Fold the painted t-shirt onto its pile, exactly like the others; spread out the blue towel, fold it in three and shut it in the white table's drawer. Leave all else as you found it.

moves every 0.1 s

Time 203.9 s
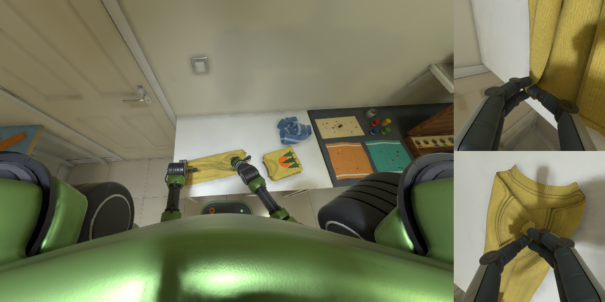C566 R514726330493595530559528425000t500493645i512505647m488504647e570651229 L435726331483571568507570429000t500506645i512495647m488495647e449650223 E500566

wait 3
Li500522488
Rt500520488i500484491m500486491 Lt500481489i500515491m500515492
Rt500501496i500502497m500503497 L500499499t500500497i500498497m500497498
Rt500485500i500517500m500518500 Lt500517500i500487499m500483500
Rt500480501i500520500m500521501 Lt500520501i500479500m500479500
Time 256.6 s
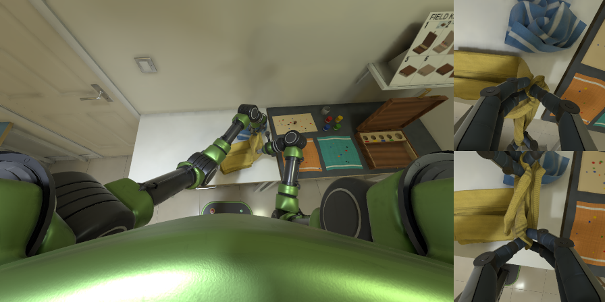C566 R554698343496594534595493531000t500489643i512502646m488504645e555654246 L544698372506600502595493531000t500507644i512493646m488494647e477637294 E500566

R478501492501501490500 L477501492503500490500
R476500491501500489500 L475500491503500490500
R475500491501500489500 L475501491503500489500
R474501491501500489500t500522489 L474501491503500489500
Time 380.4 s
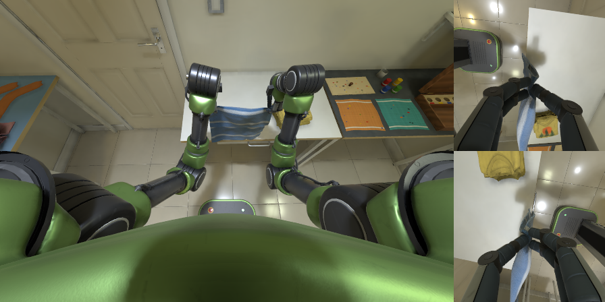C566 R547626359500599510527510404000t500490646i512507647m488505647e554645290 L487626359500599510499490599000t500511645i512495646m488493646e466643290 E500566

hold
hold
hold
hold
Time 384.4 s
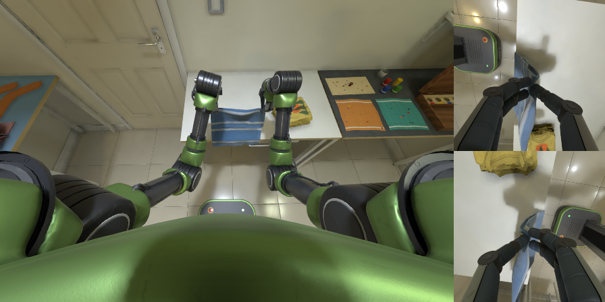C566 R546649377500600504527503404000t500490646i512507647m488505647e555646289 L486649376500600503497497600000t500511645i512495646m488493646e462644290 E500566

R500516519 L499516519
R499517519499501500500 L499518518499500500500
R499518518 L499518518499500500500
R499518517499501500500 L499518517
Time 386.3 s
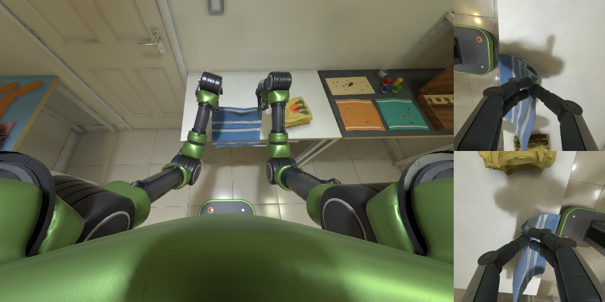C566 R546663390500600501526501403000t500490645i512507647m488505647e555643294 L486663388500600500497500600000t500511645i512495646m488493646e461641295 E500566

R500499501 L499499501
R500499503 L499499503
R500499507500501500500 L499500507
R500500511 L499500511
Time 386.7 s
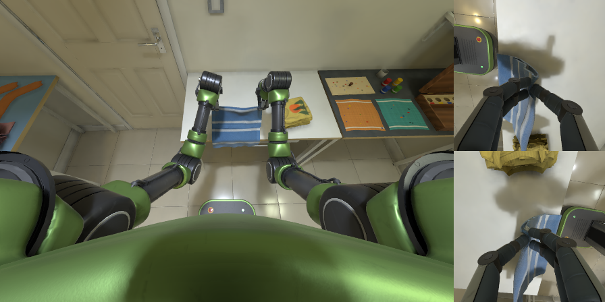C566 R546663391500600501525501403000t500490645i512507647m488505647e555643295 L486663389500600500497500600000t500511645i512495646m488493646e462641296 E500566

R500500515 L499501515
R499501517500500500500 L499500517
R499500518 L499500518
R499500518 L500500518
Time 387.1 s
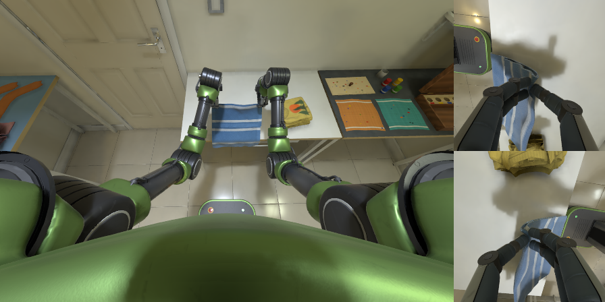C566 R546663397500600500525500403000t500490645i512507647m488505647e554641299 L485663395500600500497500600000t500511645i512495646m488493646e462639299 E500566

R499500517 L500500518
R499500516 L500500516
R500501512 L499500512
R500500509 L499500508
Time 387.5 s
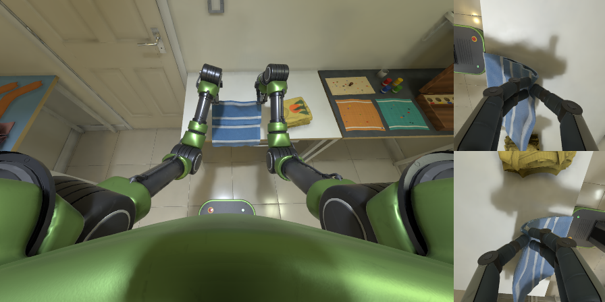C566 R546663402500600500525500403000t500490645i512507647m488505647e554638303 L485664400500600500497500600000t500511645i512495646m488493646e463636303 E500566

L499500504
hold
hold
hold
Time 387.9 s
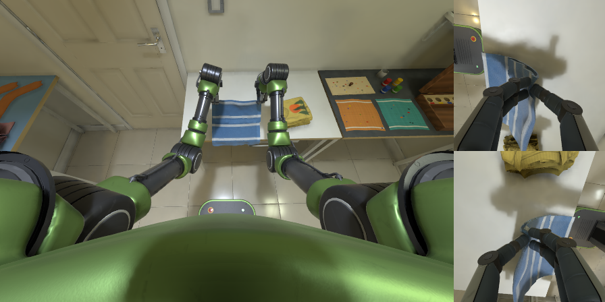C566 R546664403500600500525500403000t500490645i512507647m488505647e554637304 L485664401500600500497500600000t500511645i512495646m488493646e463635304 E500566

hold
hold
hold
hold
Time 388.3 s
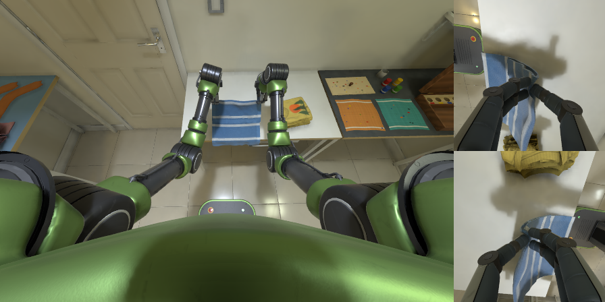C566 R546664403500600500525500403000t500490645i512507647m488505647e554637304 L485664401500600500497500600000t500511645i512495646m488493646e463635304 E500566

hold
hold
hold
hold
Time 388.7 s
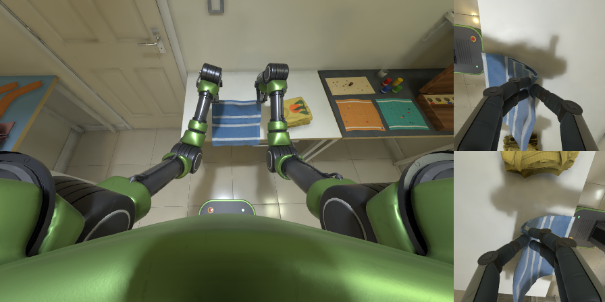C566 R546664403500600500525500403000t500490645i512507647m488505647e554637304 L485664401500600500497500600000t500511645i512495646m488493646e463635304 E500566

hold
hold
R499499500 L500499500
R499499502 L500499502
R499499506 L499500506
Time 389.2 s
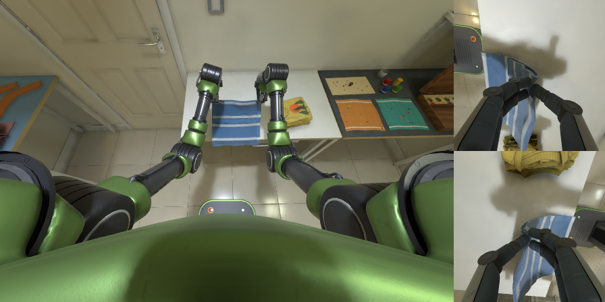C566 R546664403500600500525500403000t500490645i512507647m488505647e554637304 L485664402500600500497500600000t500511645i512495646m488493646e463635304 E500566

R500500509 L499500509
R500500512 L499501512
R500501513 L499501513
R499500513 L499501513
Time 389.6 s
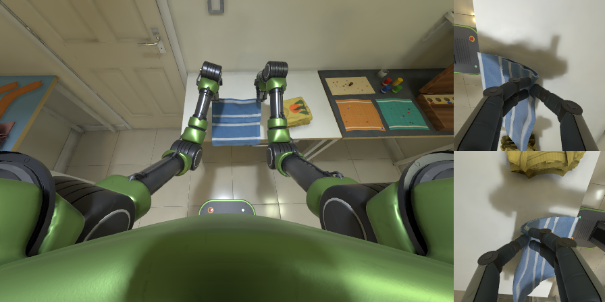C566 R546664406500600500525500403000t500490645i512507647m488505647e554635307 L485664405500600500497500600000t500511645i512495646m488493646e463633307 E500566

R499500512 L499500512
R499501509 L500500509
R499500507 L500499506
L500499503
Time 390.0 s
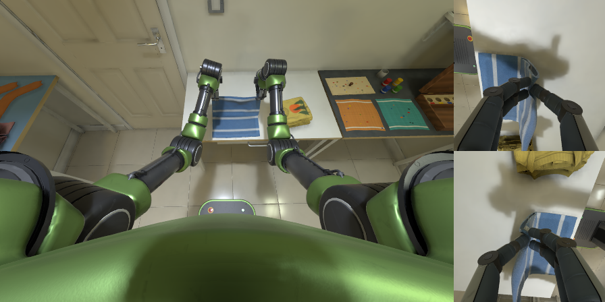C566 R546664410500600500525500403000t500490645i512507647m488505647e554633310 L485665408500600500497500600000t500511645i512495646m488493646e463630310 E500566

R500499501
hold
hold
hold
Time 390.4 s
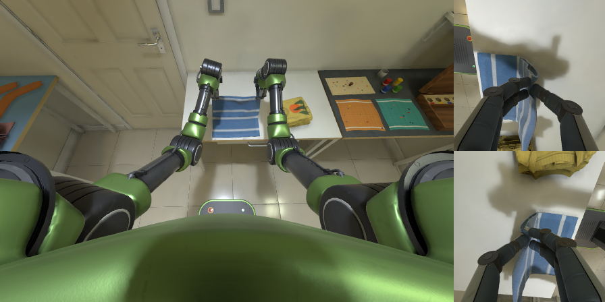C566 R546664411500600500525500403000t500490645i512507647m488505647e554632310 L485665409500600500497500600000t500511645i512495646m488493646e463630310 E500566

hold
hold
hold
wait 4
R500499497 L499499498
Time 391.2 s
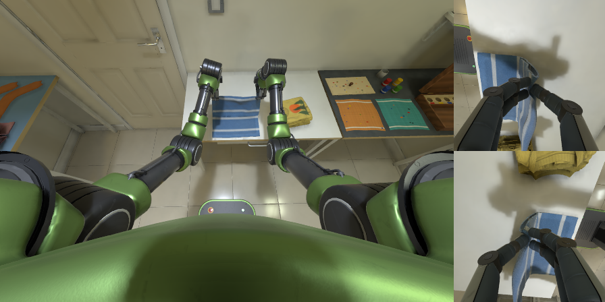C566 R546664411500600500525500403000t500490645i512507647m488505647e554632310 L485665409500600500497500600000t500511645i512495646m488493646e463630310 E500566

R500499495 L499499496
R500499492 L500500492
R500500488 L500500488
R500500484 L500501483
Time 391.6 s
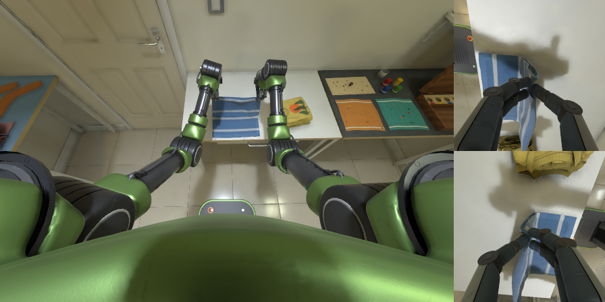C566 R546665410500600500525500403000t500490645i512507647m488505647e554634309 L485665408500600501497499600000t500511645i512495646m488493646e463631309 E500566

R500501481 L500501481
R500502479 L500503479
R500504478 L500504478
R500506478 L500505478
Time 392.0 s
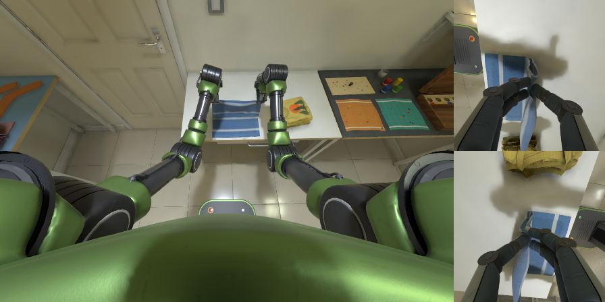C566 R546665404500600501525501403000t500490645i512507647m488505647e554637304 L485665403500600501497499600000t500511645i512495646m488493646e463635304 E500566

R500507479 L500507479
R500509479 L500509479499500500500
R500510480 L500511480
R500513480 L500513480
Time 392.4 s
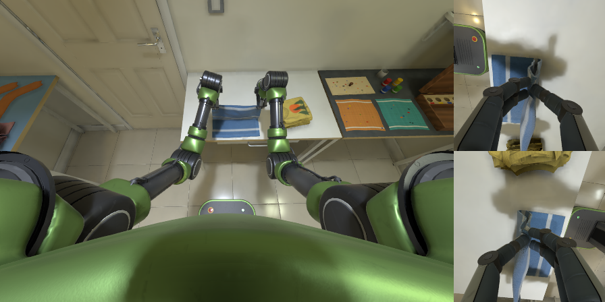C566 R546668397500600501525501403000t500490645i512507647m488505647e554641298 L485669395500600500497500600000t500511645i512495646m488493646e462639299 E500566

R500514481 L501514480
R500515481 L501515481
R500516482 L500515482
R500515484 L500515484
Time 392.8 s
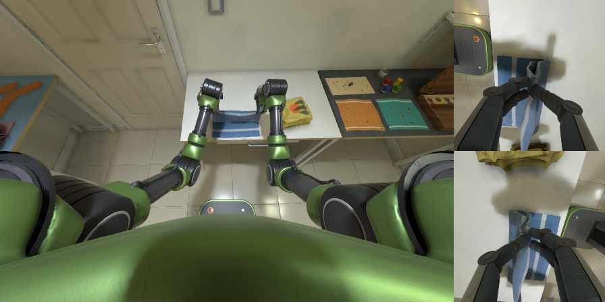C566 R546673392500600500525500403000t500490645i512507647m488505647e555645292 L486673390500600500497500600000t500511645i512495646m488493646e461642293 E500566

R500513486 L499514486
R500510490 L500510490
R500507493 L500507493
L500504496
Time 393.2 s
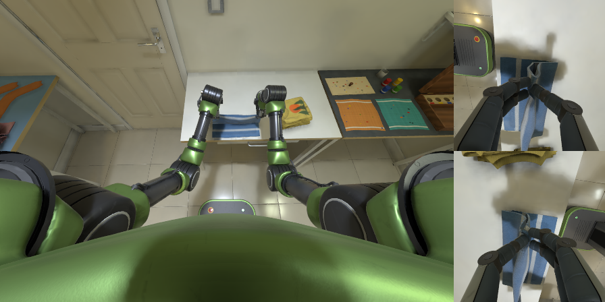C566 R546677388500600500525500403000t500490645i512507647m488505647e555646288 L486677386500600500497500600000t500511645i512495646m488493646e460644290 E500566

hold
R500500498
hold
hold
R499501497 L499501497501500500500
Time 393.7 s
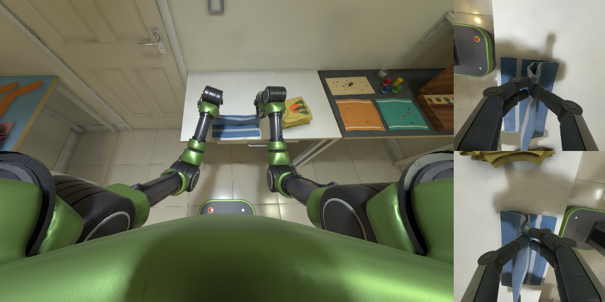C566 R546678388500600500525500403000t500490645i512507647m488505647e555647288 L486678386500600500497500600000t500511645i512495646m488493646e460645289 E500566

R499503496501500500500 L499503495502500500500
R499507493503500500500 L499506491504500500500
R499510489505499500500 L499510487505500500500
R499514485507499500500 L499514482507500500500
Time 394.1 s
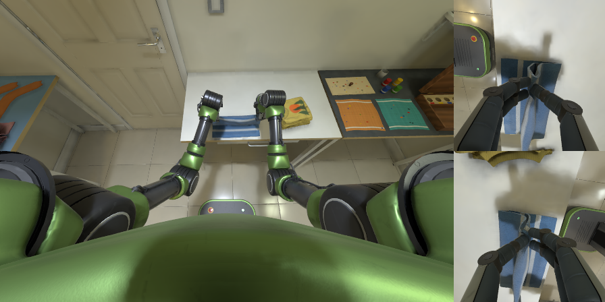C566 R546680386500600503525503403000t500490645i512507647m488505647e555648284 L485680384500600504497496600000t500511645i512495646m488493646e459646286 E500566

R499518481509499500500 L499518479509500500500
R499520480511499500500 L499520477510500500500
R499521479511499500500 L499521477511500500500
R499520480511499500500 L499521478511500500500
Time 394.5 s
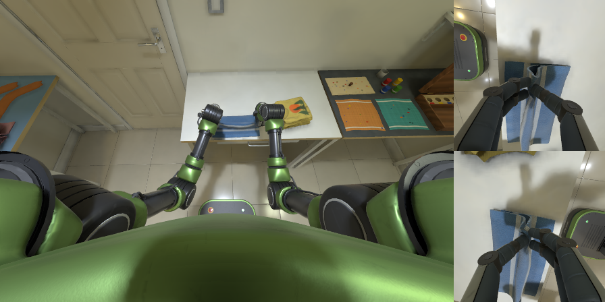C566 R546686380500599514526514405000t500490645i512507647m488505647e556652273 L485686378500599514497486599000t500511645i512495646m488493646e456651275 E500566

R499520481510499500500 L499521480510500500500
R499520482510500500500 L499520481509500500500
R499519482509500500500 L499519482509500500500
R500519482509500500500 L500518482509500500500
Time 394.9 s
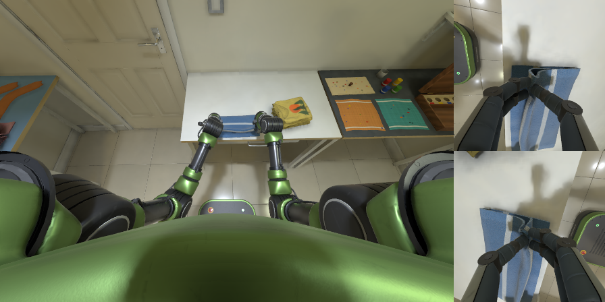C566 R546693375500597525527524407000t500490645i512507647m488505647e556654261 L485693372500597524497476597000t500511645i512495646m488493646e452653264 E500566

R500517483508500500500m500478488 L501517483509500500500
R500515485508500500500 L501515486508500500500
R500512488507500500500 L501512488507501500500
R501509492 L500509492
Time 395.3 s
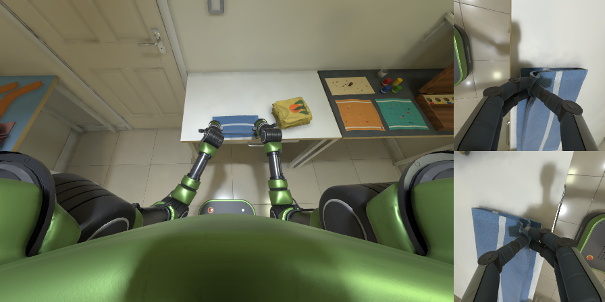C566 R546697371500595532527531409000t500490645i512507647m488505647e557655252 L486697368500595532497468595000t500511645i512495646m488493646e449654256 E500566

R501506495503500500500 L500506494503500500500
hold
R500501498
hold
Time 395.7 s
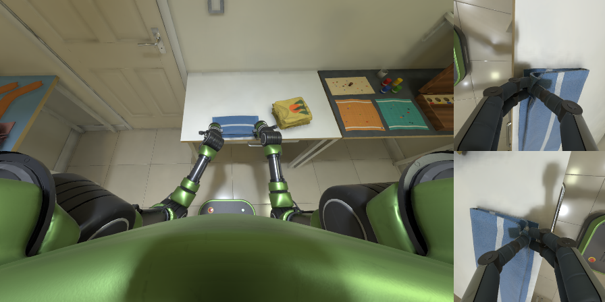C566 R546699370500594534527533409000t500490645i512507647m488505647e557655249 L486699367499594534497466594000t500511645i512495646m488493646e449654254 E500566

hold
R499499496 L500500497
R499499494 L500500494
R500499493 L500499493
R500499494t500527484m500479488 L500499493i500520489m500521489
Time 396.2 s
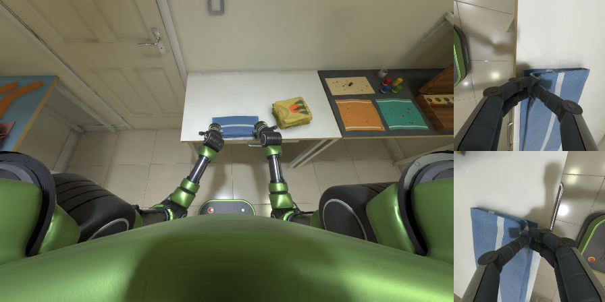C566 R546698369500594534527533409000t500490645i512507647m488505647e557655248 L486699366499594534497466594000t500511645i512495646m488493646e448655253 E500566

R500500495t500516490i500489493m500489493 Lt500485491i500509494m500510494
Rt500494498i500509499m500510499 Lt500505498i500489499m500490499
Rt500479500i500521500m500524500 Lt500520500i500479500m500478500
R500499499t500475501i500524500m500527500 Lt500524501i500475501m500475501
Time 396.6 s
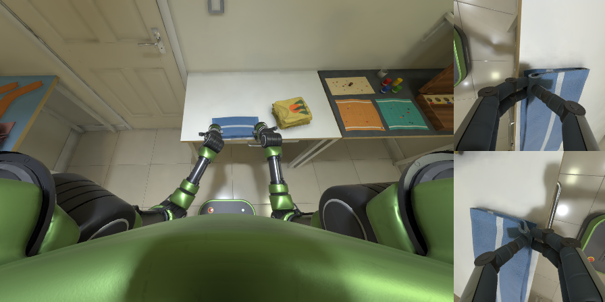C566 R546699368500594534527533409010t500486644i512513646m488512646e557655247 L486699365499594534497466594011t500515643i512488645m488487645e448655253 E500566

Ri500520501 Lt500520502i500479501m500480501
Rt500491500i500510500m500510500 Lt500509501i500489501m500491501
Rt500498500m500503500 Lt500502500m500497500
Lt500499500
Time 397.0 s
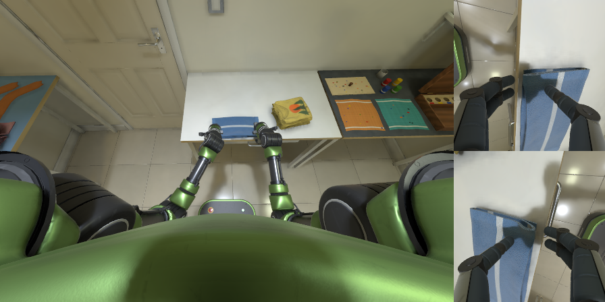C566 R546699368500594534527533409048t500467645i512532647m488532646e557655247 L486699365499594534497466594048t500533645i512468647m488468647e448655252 E500566

Lt500499500
R500499499 L499499499
hold
R500498498 L500498498
R500495498499500500500 L500495498498500500500
R500491498497500500500 L500491498497500500500
R500485499495500500500 L500485499495500500500
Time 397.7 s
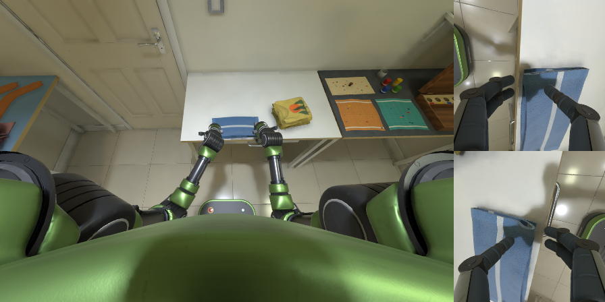C566 R546697368499595532527531409048t500467645i512532647m488532646e557655247 L486697365499595532497468595048t500533645i512468647m488468647e448655253 E500566

R500481499494500500500 L500482499494500500500
R500481499493500500500 L500481499494500500500
R500482499493500500500 L500483499493500500500
R499486503492500500500 L500486503492500500500
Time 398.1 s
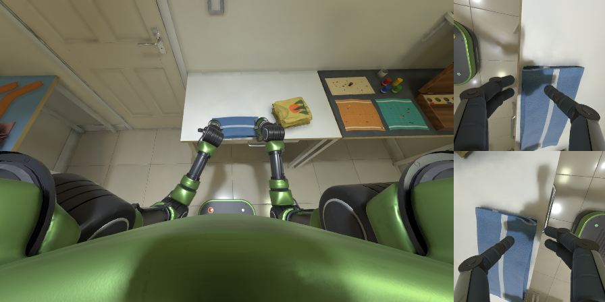C566 R546692368499597526527525407048t500467645i512532647m488532646e557655251 L486692365500597526497474597048t500533645i512468647m488468647e449654256 E500566

R498490507490500500500 L501490508490500500500
R496493514489499499500 L502493515489500500500
R494495520488499499500 L504494522488500500500
R493496526488499499500 L505495528488500500500
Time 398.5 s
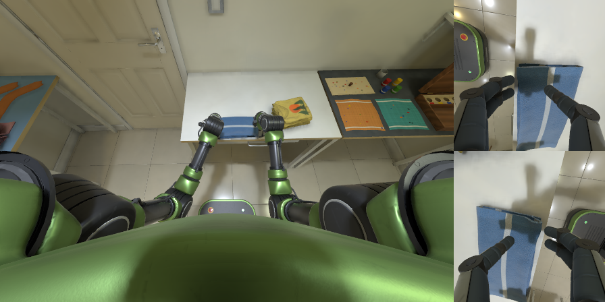C566 R545690372500599514528513405048t500467645i512532647m488532646e556654261 L486690369499599514497486599048t500533645i512468647m488468647e453653264 E500566

R493496528488499500500 L506496531488500500500
R493496528488499500500 L505497531488500499500
R493497527489499500500 L505497529489500499500
R493498524492499499500 L505498526492500499500
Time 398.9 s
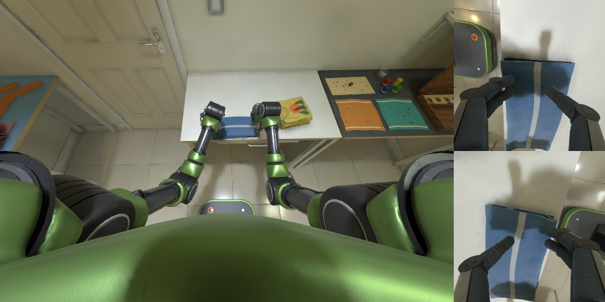C566 R543689379500600502529502404048t500467645i512532647m488532646e555651277 L488689378500600502497498600048t500533645i512468647m488468647e458649279 E500566

R493500521 L505500522
R494502518 L505502519
R494504516 L504504517
R494507515 L504507516
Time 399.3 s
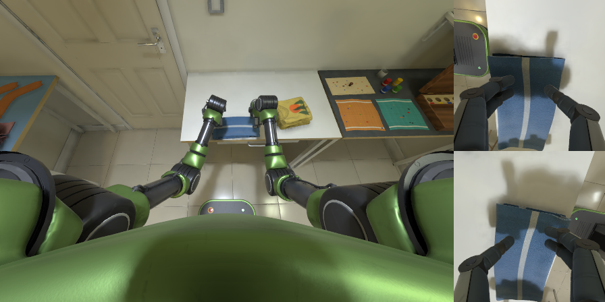C566 R541690387501600498529498404048t500467645i512532647m488532646e554648285 L490690385500600498497502600048t500533645i512468647m488468647e460646287 E500566

R494509515500499500500 L504509516
R494511515 L504511514
R494511514 L504511513
R496509509 L503509508
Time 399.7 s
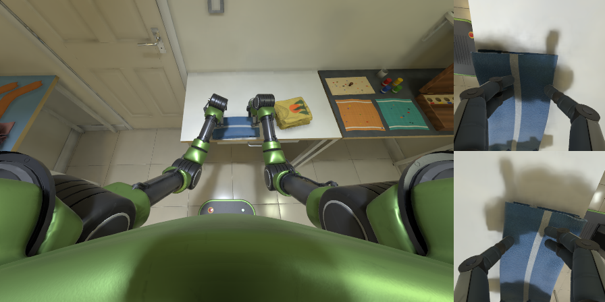C566 R539694391501600498530498405048t500467645i512532647m488532646e553646289 L491694390500600498497502600048t500533645i512468647m488468647e462643291 E500566

hold
hold
hold
hold
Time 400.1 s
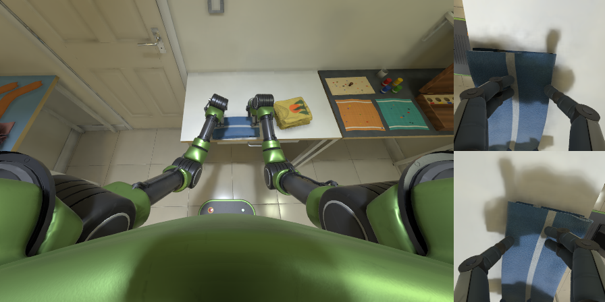C566 R539694392501600498530498405048t500467645i512532647m488532646e553645290 L491695391500600498497502600048t500533645i512468647m488468647e462643292 E500566

R500504499 L500504498
R500509499 L500509497
R500511499 L500511497
R500511500 L500511497
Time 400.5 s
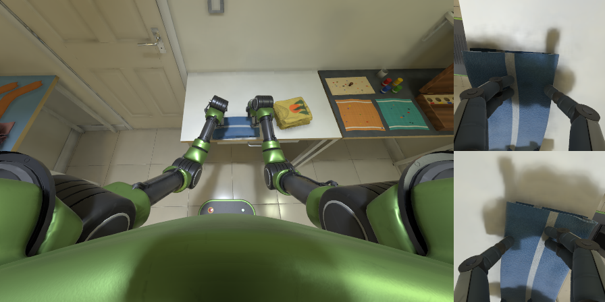C566 R539697392501600498530498405048t500467645i512532647m488532646e553645290 L491697390500600498497502600048t500533645i512468647m488468647e462643292 E500566

R499508500 L500508497
R499506500 L500506497
hold
hold
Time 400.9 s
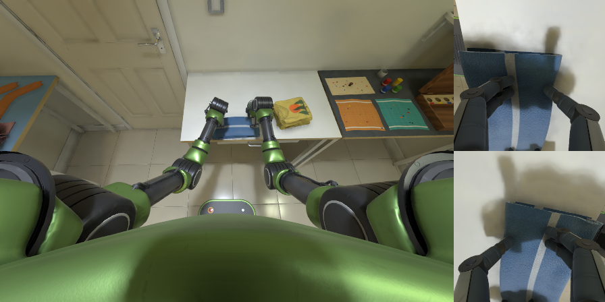C566 R539699393501600499530498405048t500467645i512532647m488532646e553645291 L492699390500600499497501600047t500532645i512468647m488468646e462643292 E500566

R500502498
R500501497t500500501i500499500 L499502498
R500501496 L499502496t500501501
R500501494m500499500 L499502494
R500501492 L500502492i500499500
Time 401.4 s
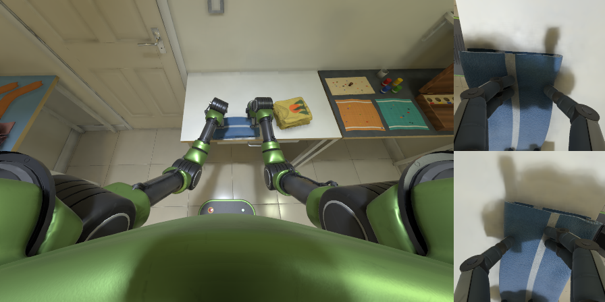C566 R539699392501600499530498405047t500468646i512531647m488532646e553646290 L491699390501600499497501600047t500533646i512469647m488469646e462644291 E500566

R500501489 L500502491
R500501487i500501500m500500501 L500502489
R500501485 L500501487
R501500483m500501501 L500501485i500498500m500499501
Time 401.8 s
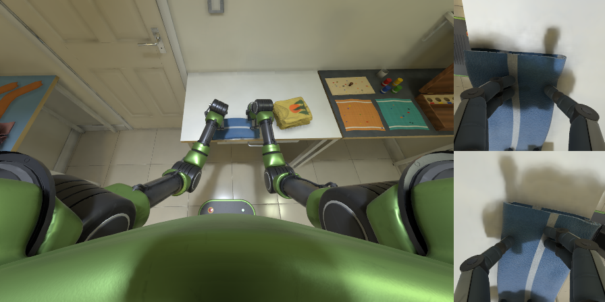C566 R539699389501600499530498405046t500467646i512530646m488530647e553647286 L492699387500600499497501600047t500533646i512469647m488469646e461645289 E500566

R501500481i500502500 L500501484
R501500480m500502500 L500501483
R500501480 L500501482i500498500
R500501484m500502500 L500501486m500498500
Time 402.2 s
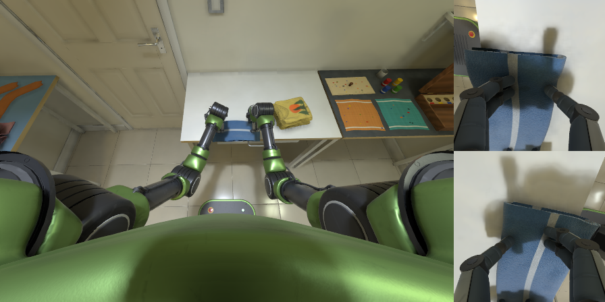C566 R539699384501600499530498405047t500467646i512531646m488531647e553649281 L492699383501600499497501600047t500533646i512469646m488469647e460647285 E500566

Rt500500499i500502501m500502500 Lt500500499i500498500
hold
Rm500502500 Li500498500
Rm500502500
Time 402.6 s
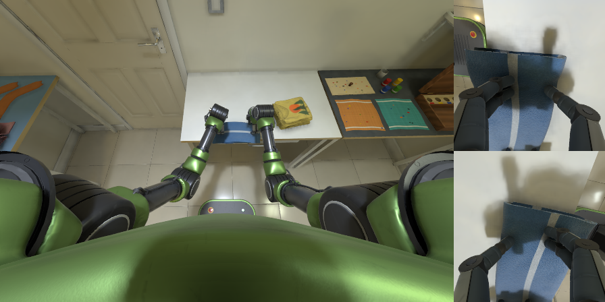C566 R539699381501600498530498405047t500467645i512532647m488531647e554650279 L492699381500600499497501600048t500533645i512468646m488469647e460647283 E500566

Lm500498500
R500500498t500499500i500502500m500503500 L499500498i500497500m500497500
R500500496 L499500496
R500500494 L500501494t500500501i500498501
R500500493i500503500 L500501493
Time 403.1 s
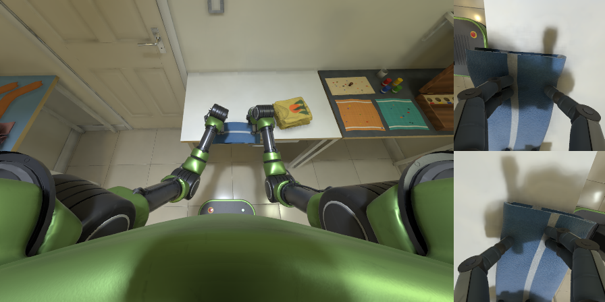C566 R539699381501600498530498405049t500467645i512532647m488533646e554650279 L492699380500600499497501600049t500533645i512467646m488467647e460647283 E500566

R500500494t500499501 L500501494
Lt500501500
L500500497
R500497499 L500498497
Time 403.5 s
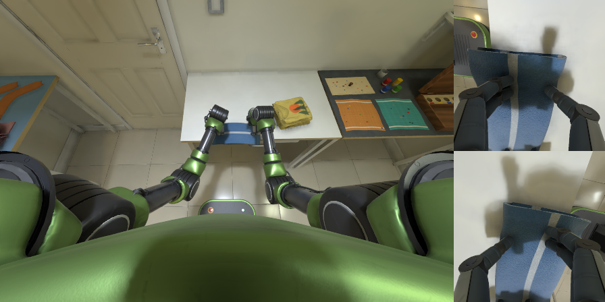C566 R539699379501600498530498405050t500466646i512533647m488533646e554650278 L492699379500600499497501600049t500534646i512467647m488467646e460648282 E500566

R500494499i500501500 L499494498
R500488499 L499489498
R500483499t500501500m500501500 L499484498
R502479499t500501500i500499500m500499500 L498479499i500501500m500501500
